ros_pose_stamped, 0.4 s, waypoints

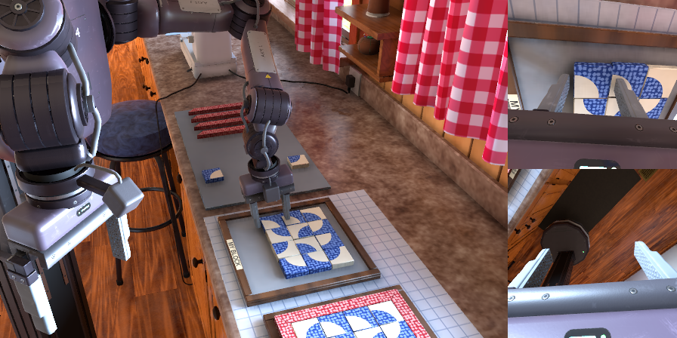R 468 -336 360, 0 0 -100, 0 -100 0, 110. L 429 237 40, 9 8 -99, 74 66 12, 60. Base. Camera 826 -625 762, -39 76 -53, 90 44 -2
right_pose: {position: {x: 0.4683, y: -0.3363, z: 0.3605}, orientation: {x: -1.000, y: 0.000, z: 0.001, w: 0.001}}
right_gripper: {position: 0.1100}
left_pose: {position: {x: 0.4286, y: 0.2373, z: 0.0401}, orientation: {x: 0.411, y: 0.910, z: 0.054, w: 0.023}}
left_gripper: {position: 0.0596}
base: {forward: 0.0000, left: 0.0000, turn_left: 0.000}

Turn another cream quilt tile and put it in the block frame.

right_pose: {position: {x: 0.4681, y: -0.3362, z: 0.3606}, orientation: {x: -1.000, y: 0.000, z: 0.001, w: 0.000}}
left_pose: {position: {x: 0.4157, y: 0.3082, z: 0.0685}, orientation: {x: 0.415, y: 0.909, z: 0.040, w: 0.018}}
base: {forward: -0.0001, left: 0.0001, turn_left: 0.000}
